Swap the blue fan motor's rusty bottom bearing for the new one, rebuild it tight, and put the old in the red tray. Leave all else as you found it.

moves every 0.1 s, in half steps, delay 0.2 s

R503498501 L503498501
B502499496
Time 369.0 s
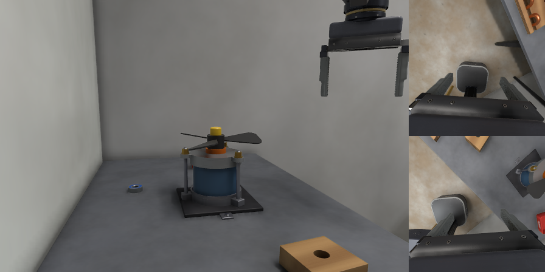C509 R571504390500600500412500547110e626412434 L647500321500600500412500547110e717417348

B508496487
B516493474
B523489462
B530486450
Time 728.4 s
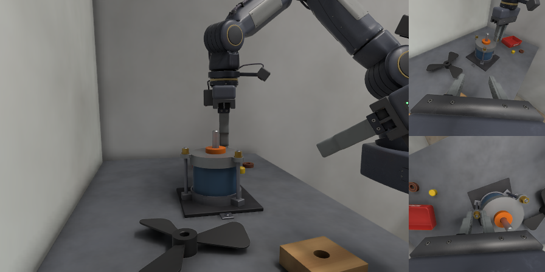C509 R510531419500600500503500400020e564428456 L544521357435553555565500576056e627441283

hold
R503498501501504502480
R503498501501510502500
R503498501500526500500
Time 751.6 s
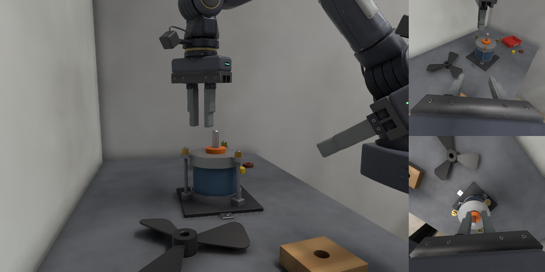C509 R500518397500600500407500537024e562426433 L544521357435553555565500576056e627441283

R534498489500412500500
R537498490500412500500
R536498488500412500500
R534500489500412500500
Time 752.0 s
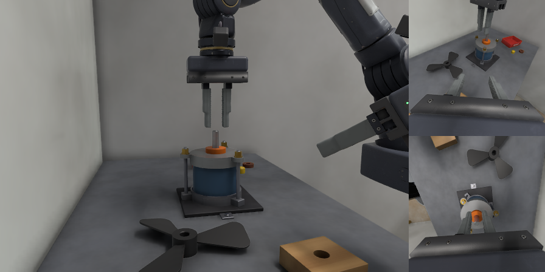C509 R507518394500600500404500471024e564425438 L544521357435553555565500576056e627441283

R533502490500412500500
R524510494500414500500
R515518495500412500500
R510526498499414498500
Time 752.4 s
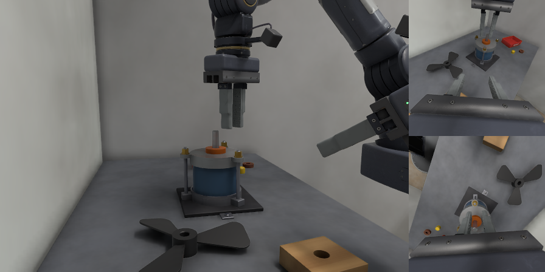C509 R514518392500600500443500418024e564424441 L544521357435553555565500576056e627441283

R504528500500422500500
R503522501500442500500
R502514499500460500500
R502510499500470500500
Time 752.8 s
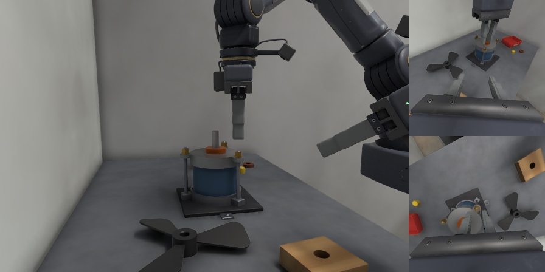C509 R515524392500600500501500400024e561428443 L544521357435553555565500576056e627441283

R503508501500476500500
hold
R503500501500496500500
hold
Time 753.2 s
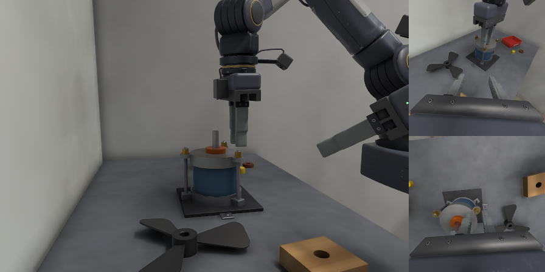C509 R515526392501600500522500403024e559429443 L544521357435553555565500576056e627441283

hold
R500506500500504500500
R500512500499506503500
R503512501
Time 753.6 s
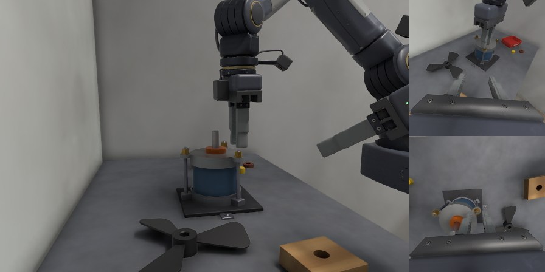C509 R515527392501600500523500403024e559429443 L544521357435553555565500576056e627441283

R503510501500502500500
R501512502
R500512500
R503506501
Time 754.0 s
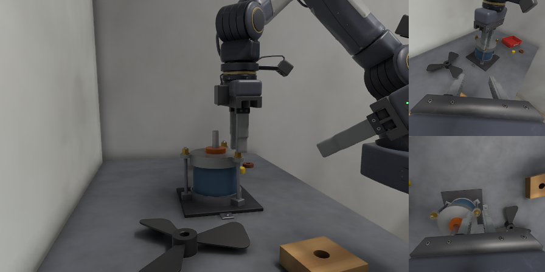C509 R515530392500600500520500402024e558430443 L544521357435553555565500576056e627441283

hold
hold
hold
R502498499500504500477
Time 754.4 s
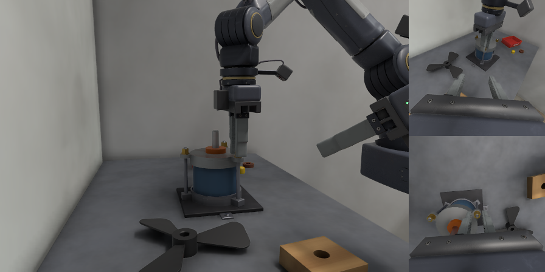C509 R515531392500600500520500402024e558430443 L544521357435553555565500576056e627441283

R502498499500510500500
R502500499500526500500
R502500499500546500500
R501498502500572500500
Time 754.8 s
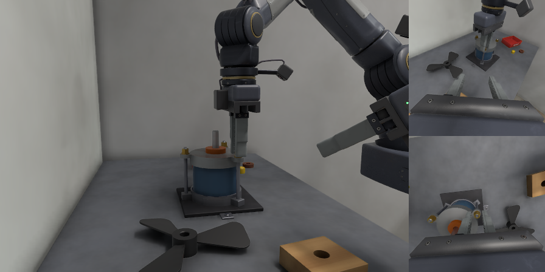C509 R515531391500600500510500401024e558430442 L544521357435553555565500576056e627441283

R501498502501592502500
R501498502501602502500
R501498502500602500500
R501498502500606500500
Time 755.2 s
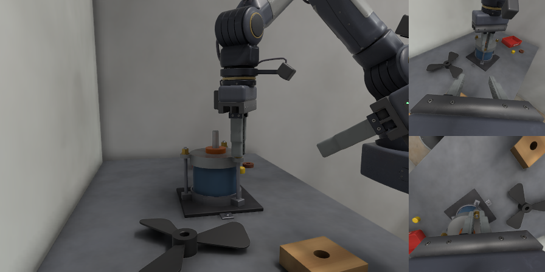C509 R515531392500600500449500414012e560428438 L544521357435553555565500576056e627441283

R501498502500604500500
R501498502500604500500
R501498502500604500500
R501498502501602502500
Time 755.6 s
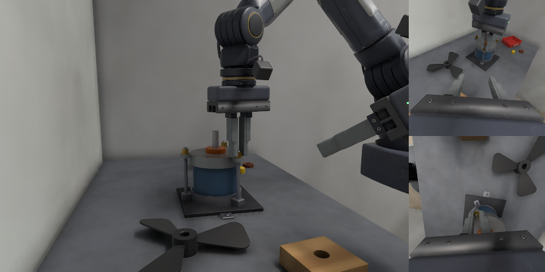C509 R515531392500600500402500478012e562426434 L544521357435553555565500576056e627441283

R501498502501604502500e513490466
R501498502500604500500
R501498502502606499500
R501498502502604499500
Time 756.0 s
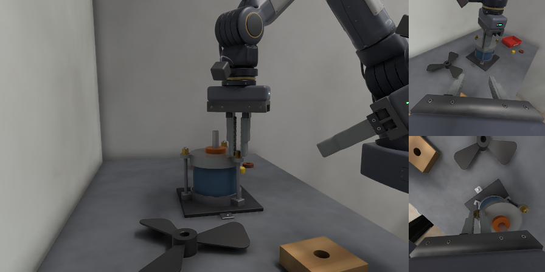C509 R515531392500600499415500553012e565424428 L544521357435553555565500576056e627441283

R501498502501598502500
R501498502501580502500
R501498502500558500500
R501498502500546500500
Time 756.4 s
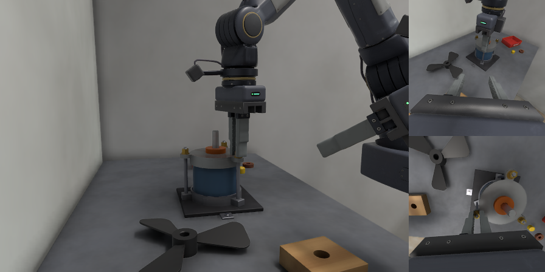C509 R515531392500600500472500596012e568423422 L544521357435553555565500576056e627441283

R503498501500544500500
R503498501502546499500
R503498501502544499500
R503498501500544500500
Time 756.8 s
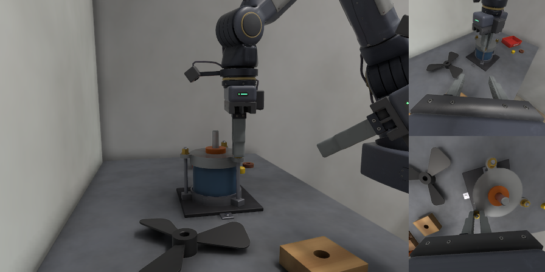C509 R515531392500600500507500600012e569422419 L544521357435553555565500576056e627441283

R503498501500546500500
R503498501500546500500
R503498501500544500500
R503498501500500500500
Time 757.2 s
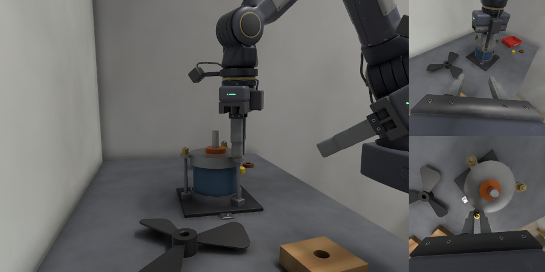C509 R515531392500600500540500592012e570422416 L544521357435553555565500576056e627441283

hold
hold
hold
hold
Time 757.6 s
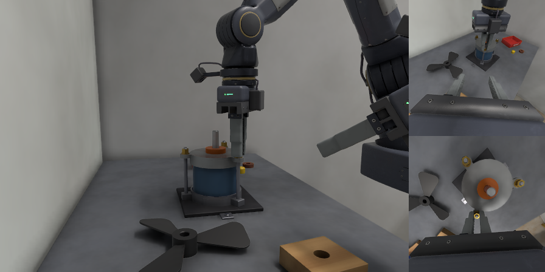C509 R515531392500600500540500592012e570422416 L544521357435553555565500576056e627441283

R501498502500500500500
R501498502500510500500
R501498502500522500500
R501498502500532500500
R501498502500532500500
R501498502500520500500
